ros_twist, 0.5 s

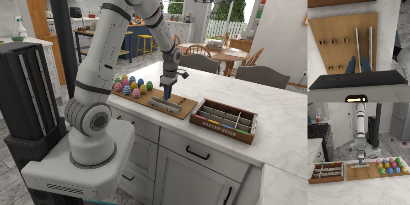R 291 390 59, 1 0 -100, -39 -92 0, 19. Base. Camera 322 -434 475, -11 87 -48, 99 15 6

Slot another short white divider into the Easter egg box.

twist: {linear: {x: 0.001, y: -0.002, z: -0.051}, angular: {x: 0.01, y: 0.01, z: -0.01}}
gripper: {position: 0.019}
cmd_vel: {linear: {x: 0.000, y: 0.000}, angular: {z: 0.000}}
